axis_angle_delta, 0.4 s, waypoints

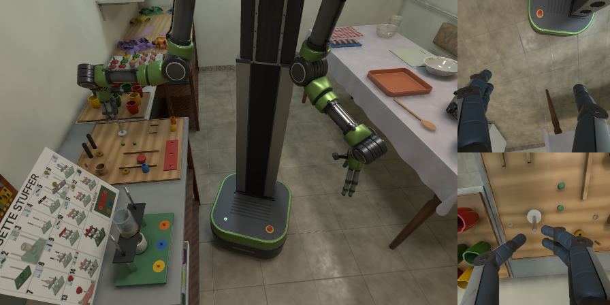R 136 -656 134, 0 0 -100, 94 33 0, 24, tips 0 -21 145, 12 20 147, -12 20 147. L 170 389 24, 0 0 -100, -100 0 0, 126, tips 0 75 145, 12 -74 147, -12 -74 147. Base. Camera 906 117 809, -68 -20 -70, -26 96 -2

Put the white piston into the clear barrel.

right position: -0.1 0.0 -2.6; rotation: -0.82 -0.54 -0.17 0.1; thumb: 0.0 0.0 0.0; index: 0.0 0.0 0.0; middle: 0.0 0.0 0.0
left position: 0.0 0.0 0.0
base: 0.0 0.0 0.0
